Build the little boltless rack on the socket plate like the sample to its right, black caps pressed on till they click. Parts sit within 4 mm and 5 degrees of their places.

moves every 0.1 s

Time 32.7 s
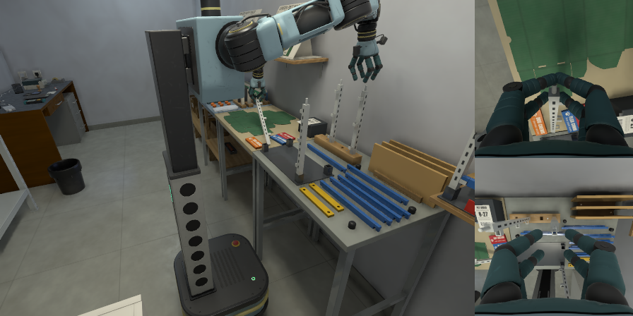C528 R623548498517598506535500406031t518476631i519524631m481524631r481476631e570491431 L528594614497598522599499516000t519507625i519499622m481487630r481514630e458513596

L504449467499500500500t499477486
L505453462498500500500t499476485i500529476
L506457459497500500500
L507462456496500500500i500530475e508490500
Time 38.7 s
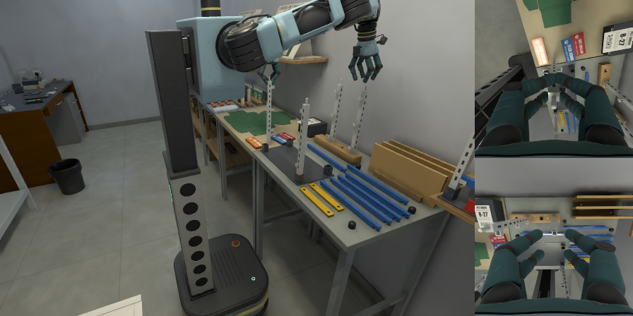C528 R623548498517598506535500406031t518476631i519524631m481524631r481476631e570491431 L537560557500600500599500516000t519507625i519498622m481487630r481514630e471502596

Lt500485490i500521484m500539470r500460470
Lt500490494i500514491m500533478r500466478
Lt500496499i500506497m500526486r500474486
Lt500502502i500498502m500517492r500482492
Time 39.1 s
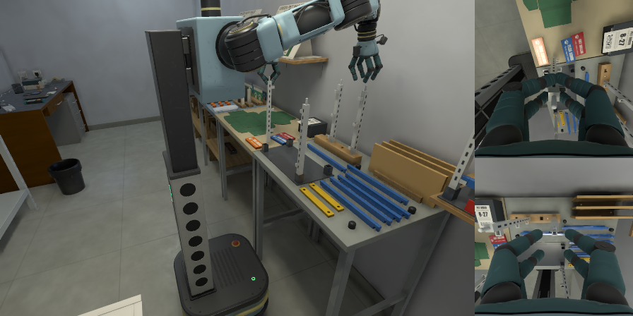C528 R623548498517598506535500406031t518476631i519524631m481524631r481476631e570491431 L537560557500600500599500516000t519508626i519498622m481486630r481514630e471502596

Lt500508504i500489505m500508497r500491497
Lt500511504i500484506m500503499r500497499
Lt500506502i500490504m500505498r500494498
Lt500487494i500516492m500527486r500473486
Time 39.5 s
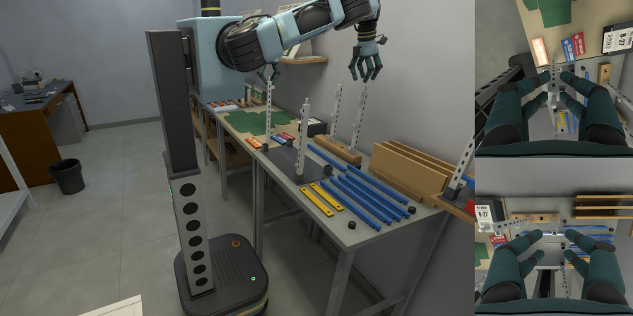C528 R623548498517598506535500406031t518476631i519524631m481524631r481476631e570491431 L537560557500600500599500516015t519517630i519486628m481485631r481515631e471502596

Lt500472483i500537474m500542469r500458469
Lt500470480i500540467m500546460r500454460
Lt500479485i500528475m500545461r500455461
Lt500485490i500521483m500540470r500460470
Lt500490494i500514490m500534478r500466478
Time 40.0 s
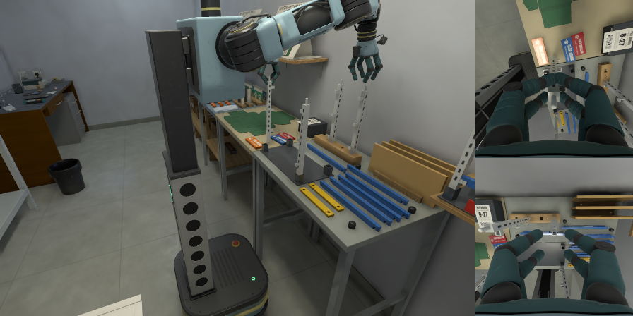C528 R623548498517598506535500406031t518476631i519524631m481524631r481476631e570491431 L537560557500600500599500516000t519508625i519498622m481486630r481514630e471502596

Lt500496498i500506496m500526486r500474486
Lt500502501i500498501m500518492r500482492
Lt500508504i500489505m500508497r500492497
Lt500511505i500485506m500503499r500497499
Lt500506503i500490505m500505498r500495498
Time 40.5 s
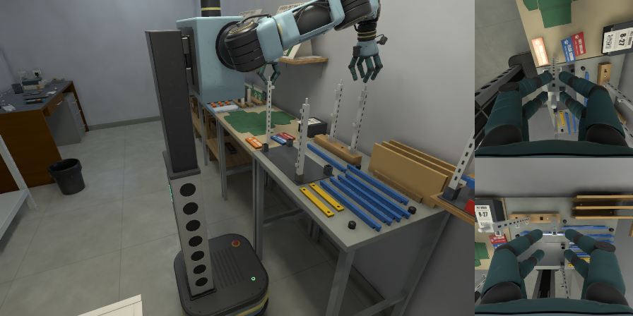C528 R623548498517598506535500406031t518476631i519524631m481524631r481476631e570491431 L537560557500600500599500516008t519515629i519490626m481485631r481515631e471502596

Lt500487494i500516492m500527486r500473486
Lt500472483i500536474m500542469r500458469
Lt500470480i500540466m500546460r500454460
Lt500480486i500528475m500545462r500455462
Lt499486491i500521484m500539471r500461471
Lt499491495i500514491m500533479r500467479
Lt500497498i500506496m500525486r500475486
Lt500503501i500497501m500517492r500483492
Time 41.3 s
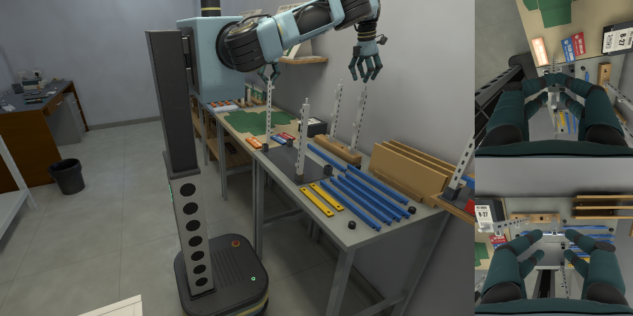C528 R623548498517598506535500406031t518476631i519524631m481524631r481476631e570491431 L537560557500600500599500516000t518508626i519498623m481486630r481514631e471502596

Lt500509504i500489505m500507497r500493497
Lt500511505i500485506m500503499r500497499
Lt500503502i500495503m500510496r500490496
Lt500484492i500520489m500530483r500470483
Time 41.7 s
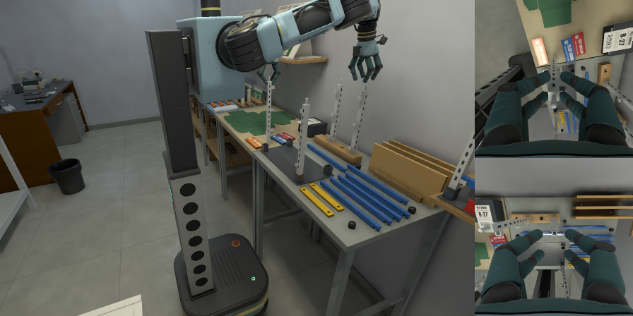C528 R623548498517598506535500406031t518476631i519524631m481524631r481476631e570491431 L537560557500600500599500516015t519517630i519487628m481485631r481515631e471502596

Lt500470481i500538470m500544465r500456465
Lt500472481i500537468m500546461r500454460
Lt500480487i500527477m500544464r500456463
Lt500486491i500520485m500538472r500461472
Lt500491496i500513492m500532480r500468480
Lt500497499i500505497m500524487r500475487
Lt500503502i500496502m500516493r500484493
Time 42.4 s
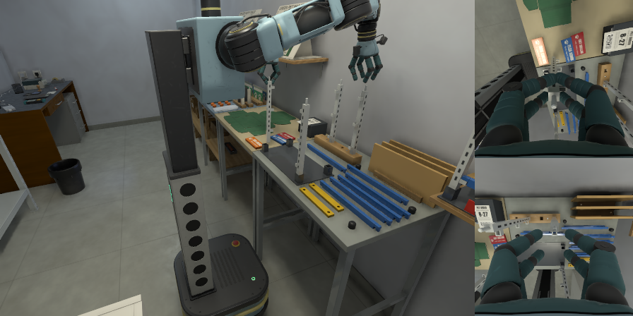C528 R623548498517598506535500406031t518476631i519524631m481524631r481476631e570491431 L537560557500600500599500516000t519508626i519498623m481486630r481514630e471502596

Lt500509504i500488505m500506498r500493498
Lt500511504i500485506m500503499r500497499
Lt500502501i500497502m500512495r500488495
Lt500483491i500522487m500532481r500468481
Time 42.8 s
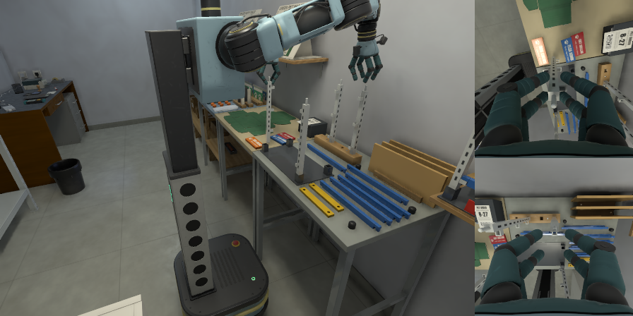C528 R623548498517598506535500406031t518476631i519524631m481524631r481476631e570491431 L537560557500600500599500516012t519516629i519488627m481485631r481515631e471502596

Lt500469480i500540468m500545463r500455463
Lt500473481i500536469m500546460r500454460
Lt500483489i500524481m500541468r500458468
Lt500488494i500516489m500535476r500464476
Lt500494498i500509495m500528484r500471484
Lt500500501i500501500m500520490r500479490
Lt500506503i500492504m500511496r500489496
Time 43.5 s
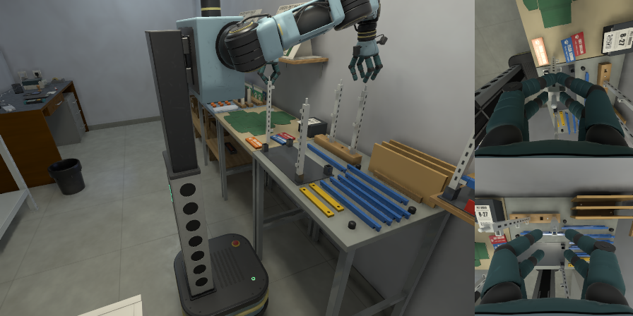C528 R623548498517598506535500406031t518476631i519524631m481524631r481476631e570491431 L537560557500600500599500516000t519509627i519497623m481486630r481514631e471502596

Lt500511504i500485506m500502499r500497499
hold
Lt500495497i500506497m500519491r500481491
Lt500477487i500530480m500537476r500463476
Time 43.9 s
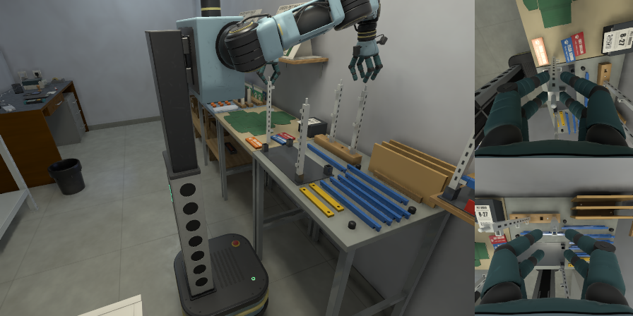C528 R623548498517598506535500406031t518476631i519524631m481524631r481476631e570491431 L537560557500600500599500516007t519513628i519490626m481485630r481514631e471502596

Lt500468479i500541465m500547460r500454460
Lt500477485i500531473
Lt500483490i500523482m500542468r500458467
Lt500488494i500516489m500536476r500464475
Lt500494497i500509495m500529483r500471483
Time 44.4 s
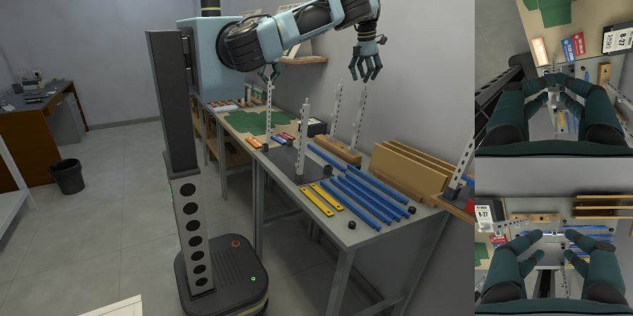C528 R623548498517598506535500406031t518476631i519524631m481524631r481476631e570491431 L537560557500600500599500516000t519508626i519498622m481486630r481514630e471502596

Lt500499501i500501500m500521490r500479490
Lt500505503i500492504m500512495r500488495
Lt500511505i500484506m500502499r500497499
hold
Lt500494497i500507496m500521490r500479490
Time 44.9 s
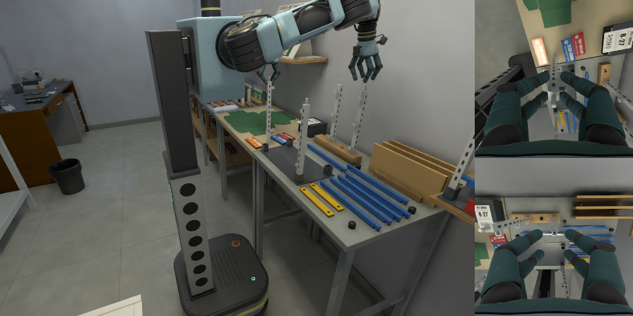C528 R623548498517598506535500406031t518476631i519524631m481524631r481476631e570491431 L537560557500600500599500516017t519518630i519485628m481484631r481515631e471502596

Lt500476486i500531479m500538474r500462474
Lt500468478i500542465m500547460r500454460
Lt500478485i500530475m500545461
Lt500484490i500522483m500541468r500459468
Lt500489494i500515490m500535477r500464476
Lt500495498i500508496m500528484r500471484
Lt500501501i500500501m500520491r500480491
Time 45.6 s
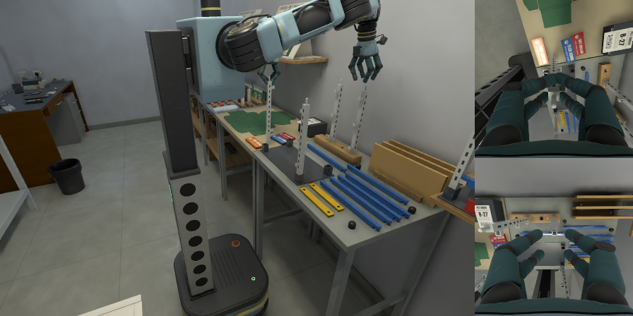C528 R623548498517598506535500406031t518476631i519524631m481524631r481476631e570491431 L537560557500600500599500516000t519508626i519498622m481486630r481514630e471502596

Lt500507503i500491505m500511496r500489496
Lt500511505i500484507m500502499r500497499
Lm500503499
Lt500493497i500508496m500521490r500479490
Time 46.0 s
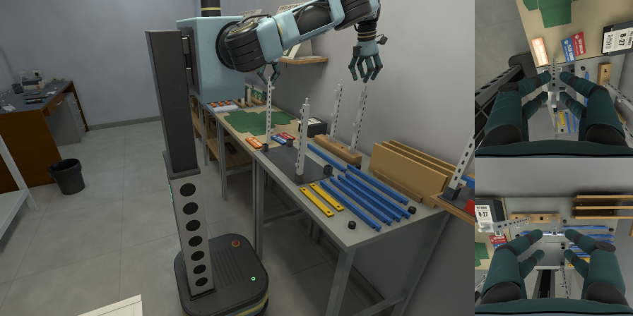C528 R623548498517598506535500406031t518476631i519524631m481524631r481476631e570491431 L537560557500600500599500516015t519518630i519486628m481484631r481515631e471502596

Lt500476486i500532478m500538474r500462474
Lt500468478i500542464m500546460r500454460
Lt500478485i500530474
Lt500484490i500522483m500541469r500458468
Lt500489494i500515490m500535477r500464476
Lt500495498i500507496m500528484r500471484
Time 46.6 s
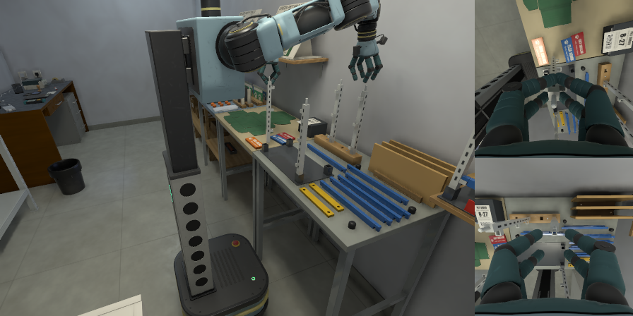C528 R623548498517598506535500406031t518476631i519524631m481524631r481476631e570491431 L537560557500600500599500516000t519508625i519498622m481486630r481514630e471502596

Lt500501500i500499500m500520490r500480490
Lt500507503i500491504m500511496r500489496
L499498498500501500500t500512505i500484507m500502499r500497499
L499497496500504500500t500510504
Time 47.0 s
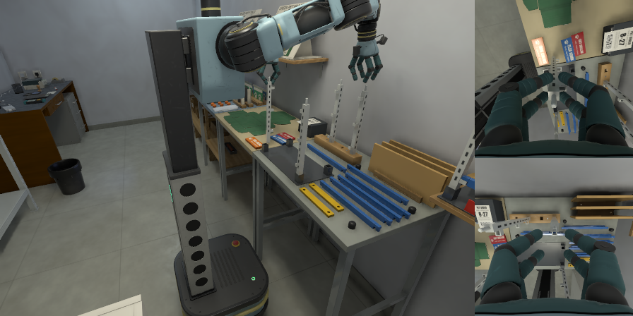C528 R623548498517598506535500406031t518476631i519524631m481524631r481476631e570491431 L537560557500600500599500516012t519516629i519489626m481485631r481515631e471502596

L499494494500507500500t500491496i500511495m500524488r500475488
L499492492500511500500t500473484i500534475m500541471r500459471
L499490490500514500500t500468479i500541465m500547461r500454460
L499489488500518500500t500479486i500528475m500546461
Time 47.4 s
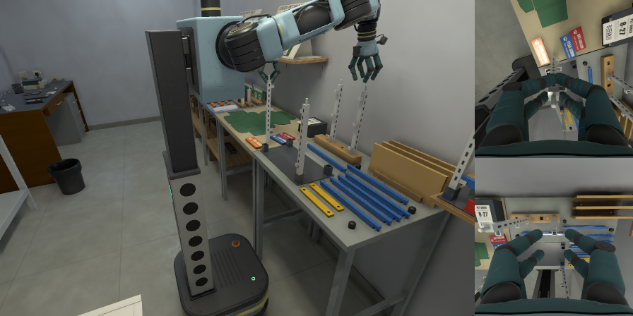C528 R623548498517598506535500406031t518476631i519524631m481524631r481476631e570491431 L537557555500600500600500503000t519507625i519499621m481486630r481513630e472502595

L499487486500522500500t500485491i500520485m500540470r500460469
L499486484500525500500t500491495i500513492m500534478r500466478
L499485482500528500500t500496499i500505497m500527485r500473485
L498485481500530500500t500502501i500498501m500519491r500482491
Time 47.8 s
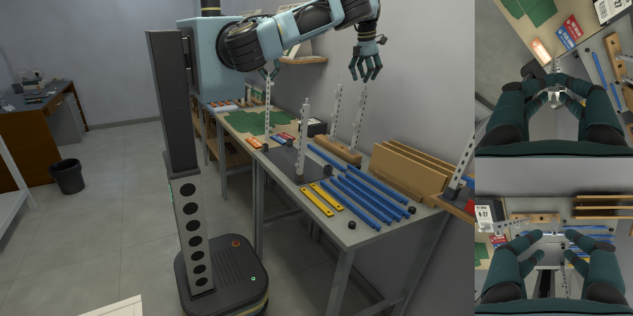C528 R623548498517598506535500406031t518476631i519524631m481524631r481476631e570491431 L537553550500600500596500473000t519508626i519498622m481486630r481514631e475500595

L498486480500531500500t500508504i500489505m500509496r500491496
L498488479500531500500t500512505i500484507m500503499r500497499
L498490478500530500500t500501501i500497502m500514494r500486494
L499493478500530500500t500483491i500522487m500533480r500467480
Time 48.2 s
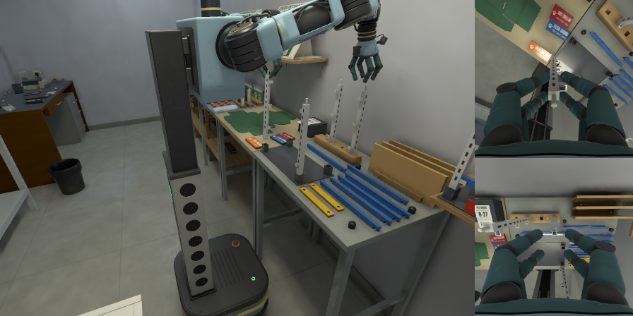C528 R623548498517598506535500406031t518476631i519524631m481524631r481476631e570491431 L537549543501600501581500441011t519515629i519488627m481486630r481515631e479498594

L499495478500529500500t500469479i500540467m500546462r500454461e515493495
L498497478500529501500t500474482i500534471m500545461r500454460e515493495
L498498479500527500500t500482488i500525480m500543466r500457465e514495495
L498500481500524500500t500487493i500517488m500537474r500462474e513496495
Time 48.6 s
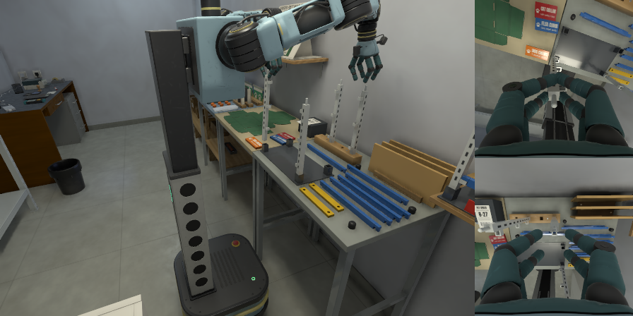C528 R623548498517598506535500406031t518476631i519524631m481524631r481476631e570491431 L537549537500600501558500418000t519507625i519499621m481487630r481514630e484496592

L499501483499520500500t500493496i500510494m500530482r500469481
L499501486499517500500t500498500i500502499m500523489r500477488
L499500488500514500500t500504502i500494503m500514494r500486494
L498500491500511500500t500510505i500485507m500504499r500495499
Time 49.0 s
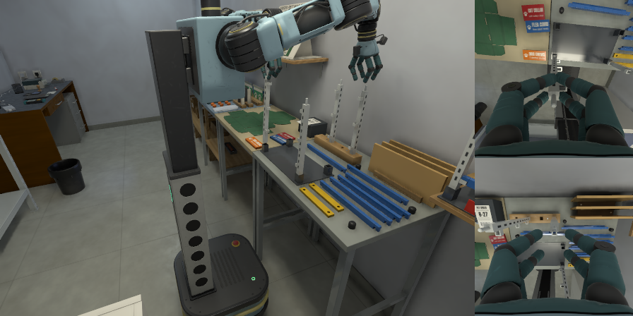C528 R623548498517598506535500406031t518476631i519524631m481524631r481476631e570491431 L537549533501600500542500409000t519509626i519497622m481486630r481514630e487495591

L498500493500508500500t500510504i500485506m500503499r500497499
L499500495t500499500i500500501m500514494r500485494
Lt500481489i500525484m500533479r500466479
Lt500468479i500541466m500546461r500454461
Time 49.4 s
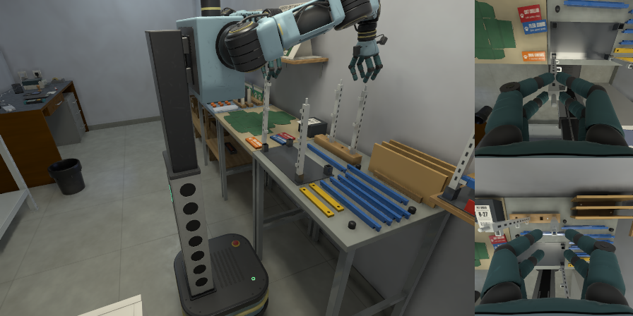C528 R623548498517598506535500406031t518476631i519524631m481524631r481476631e570491431 L537550531501600500535500406000t519507625i519497623m481486630r481514630e488495590

Lt500474482i500534470m500546460r500454460
Lt500482488i500525480m500543465r500457465
Lt500487493i500518488m500537474r500463474
Lt500493497i500511494m500531482r500469482
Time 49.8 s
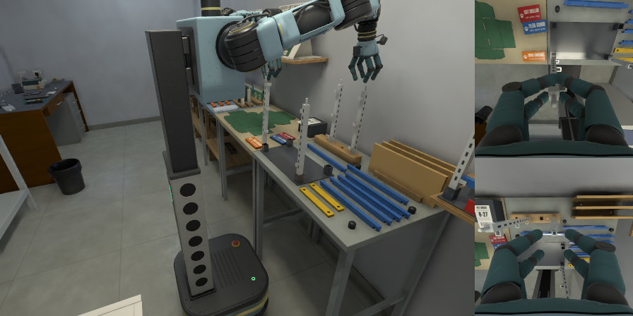C528 R623548498517598506535500406031t518476631i519524631m481524631r481476631e570491431 L537550531501600500535500406000t519507625i519498622m481486630r481514630e488495590

Lt500499500i500503499m500523489r500477488
Lt500504502i500495503m500514494r500486494
Lt500510504i500486506m500504498r500496498
Lt500510504i500485506m500503499r500497499
